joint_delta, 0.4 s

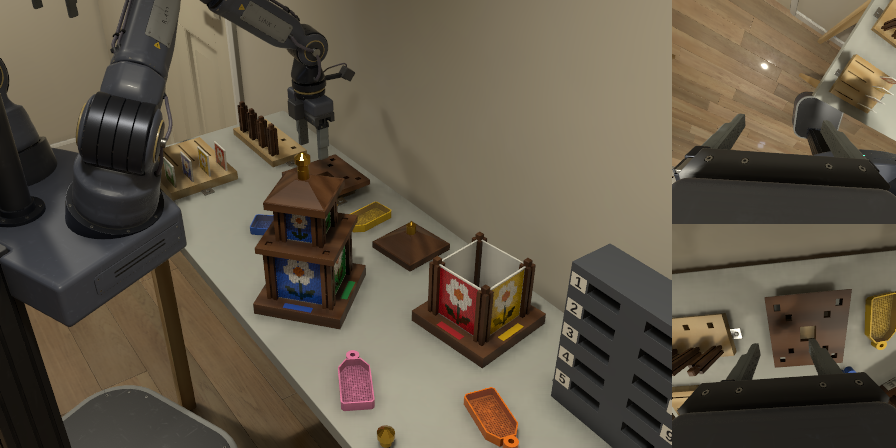R joints -33 68 -59 86 43 51 -7, 538 -203 90, 0 0 -100, -39 -92 0, 70. L joints 6 8 -10 93 -19 74 -12, 401 383 334, 0 0 -100, 0 -100 0, 110. Torso joints 580. Base. Camera -635 -1119 885, 67 49 -56, 57 -82 -4

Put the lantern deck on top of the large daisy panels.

R504500500499499500498500 B500500500
